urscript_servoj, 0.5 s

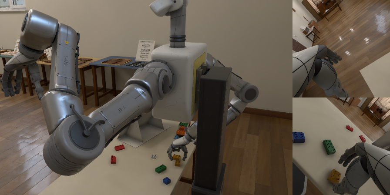R joints -52 35 -32 107 -53 -16 68, 111 -268 49, 0 0 -100, 98 21 0, 56, tips 13 15 134, 25 87 136, 7 87 135, -11 43 72. L joints -3 83 48 139 93 -99 44, 401 450 667, 0 0 -100, -100 0 0, 104, tips 9 10 133, 25 -112 135, 6 -113 135, -11 -113 131. Torso joints 905. Base. Camera -241 974 917, 38 -86 -34, -92 -40 -2
servoj([-0.9041, 0.6106, -0.5619, 1.8624, -0.9331, -0.2746, 1.1942]) # right
rq_move(118) # right
set_thumb([0.013, 0.015, 0.134]) # right
set_index([0.025, 0.087, 0.136]) # right
set_middle([0.007, 0.087, 0.135]) # right
set_ring([-0.011, 0.043, 0.072]) # right
servoj([-0.0522, 1.4449, 0.8356, 2.4336, 1.6171, -1.7228, 0.7685]) # left
rq_move(0) # left
set_thumb([0.009, 0.010, 0.133]) # left
set_index([0.025, -0.112, 0.135]) # left
set_middle([0.006, -0.113, 0.135]) # left
set_ring([-0.011, -0.113, 0.131]) # left
set_torso([0.905])
set_base([0.000, 0.000, 0.0000])

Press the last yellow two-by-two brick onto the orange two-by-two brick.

servoj([-0.8889, 0.5382, -0.5138, 1.7707, -0.9609, -0.1969, 1.1932]) # right
rq_move(199) # right
set_thumb([0.016, 0.032, 0.134]) # right
set_index([0.025, 0.071, 0.136]) # right
set_middle([0.007, 0.070, 0.135]) # right
set_ring([-0.011, 0.044, 0.071]) # right
set_base([0.000, 0.000, 0.0003])
